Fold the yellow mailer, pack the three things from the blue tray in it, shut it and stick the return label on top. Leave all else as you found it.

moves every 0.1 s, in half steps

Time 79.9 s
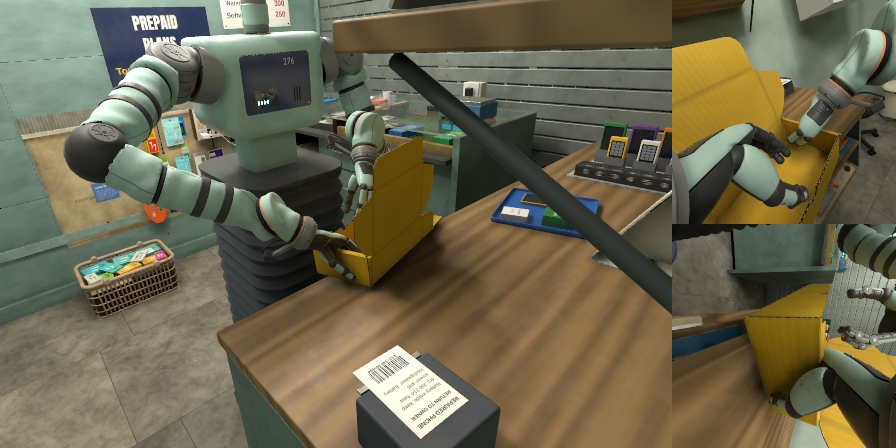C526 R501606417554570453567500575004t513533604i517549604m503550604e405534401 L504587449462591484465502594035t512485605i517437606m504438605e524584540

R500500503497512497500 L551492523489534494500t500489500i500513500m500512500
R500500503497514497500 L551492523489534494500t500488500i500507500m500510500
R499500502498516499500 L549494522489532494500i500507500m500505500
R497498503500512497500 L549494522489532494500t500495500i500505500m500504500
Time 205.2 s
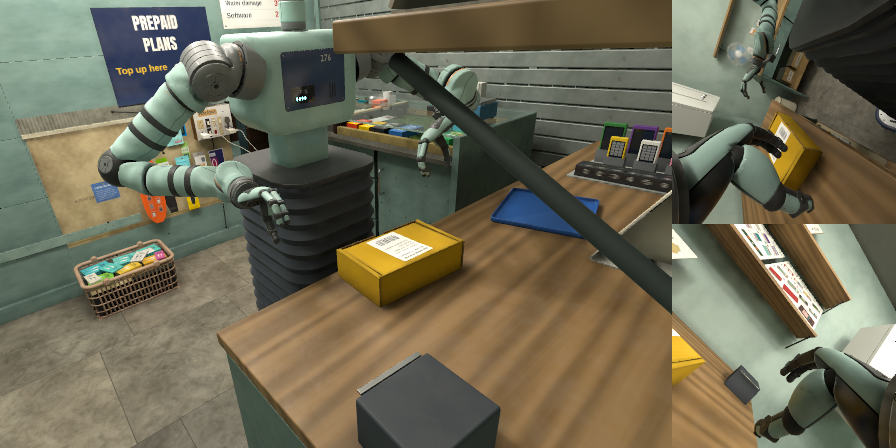C526 R469577413541566437536424445060t512503604i518576606m503575605e370560471 L553572471517595474584500554060t513497604i517425605m504424605e590549559

done
